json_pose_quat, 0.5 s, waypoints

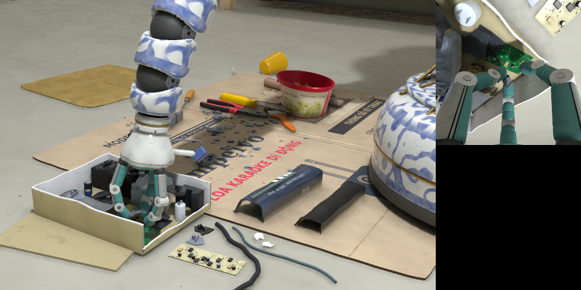R 770 -35 50, 15 4 -99, 59 80 12, 25, tips 0 -11 145, 23 13 146, -20 11 150. Camera 941 929 549, -29 -89 -36, -95 30 2
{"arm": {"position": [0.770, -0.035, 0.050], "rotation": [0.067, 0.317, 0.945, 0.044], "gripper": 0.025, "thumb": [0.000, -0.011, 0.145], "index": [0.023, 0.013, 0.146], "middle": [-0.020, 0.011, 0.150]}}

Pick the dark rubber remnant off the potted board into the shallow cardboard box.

{"arm": {"position": [0.773, -0.038, 0.035], "rotation": [0.068, 0.317, 0.945, 0.043], "gripper": 0.010, "thumb": [0.000, -0.004, 0.142], "middle": [-0.010, 0.002, 0.145]}}
